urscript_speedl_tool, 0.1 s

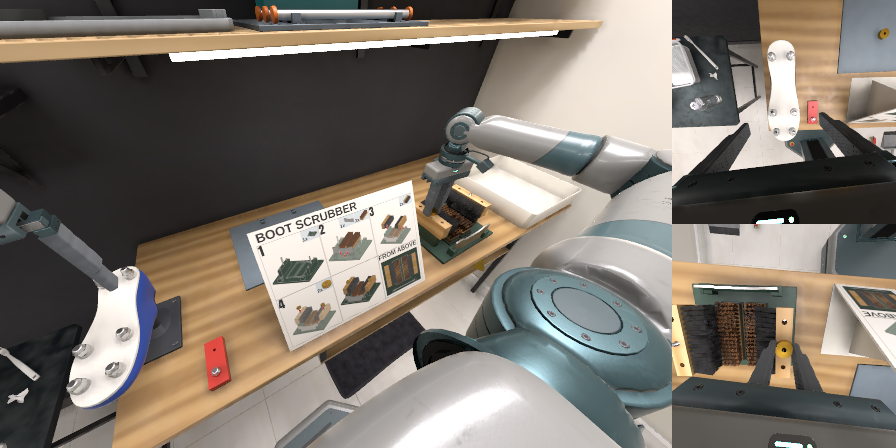R 304 458 541, 0 100 0, -91 0 -41, 29. L -401 297 146, 0 100 0, 82 0 57, 128. Base. Camera 586, 0 69 72, 100 0 0

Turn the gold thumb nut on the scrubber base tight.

speedl(in_tool([0.000, -0.005, 0.001, -0.01, -0.01, 2.05]), a=5) # right
rq_move(255) # right
speedl(in_tool([0.000, 0.000, 0.000, 0.00, 0.00, 0.00]), a=5) # left
rq_move(0) # left
set_base([0.000, 0.000, 0.00])
